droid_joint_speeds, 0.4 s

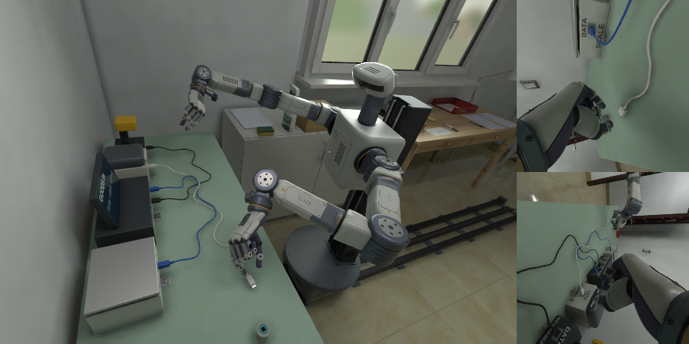R joints 102 10 -83 21 136 -80 -123, 765 -72 169, 61 36 -71, -50 86 0, 17, tips 15 24 124, 15 69 125, 7 43 74, -10 40 66, -21 40 59. L joints 93 63 -88 101 37 -105 35, 552 496 55, -28 65 -71, -92 -39 0, 16, tips 15 -25 124, 15 -69 125, 6 -43 74, -10 -41 66, -21 -39 59. Torso joints 524. Base. Camera 649 878 638, -17 -80 -58, -99 13 11

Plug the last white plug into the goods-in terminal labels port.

[0.00, -0.01, 0.00, -0.01, 0.00, 0.00, 0.00, 0.82, 0.000, 0.000, 0.000, 0.000, 0.000, 0.000, 0.000, 0.000, 0.000, 0.000, 0.000, 0.000, 0.000, 0.000, 0.000, -0.05, 0.01, -0.01, 0.00, -0.02, 0.04, 0.03, 0.83, 0.000, 0.000, 0.000, 0.000, 0.000, 0.000, 0.000, 0.000, 0.000, 0.000, 0.000, 0.000, 0.000, 0.000, 0.000, 0.000, 0.000, 0.000, 0.000]
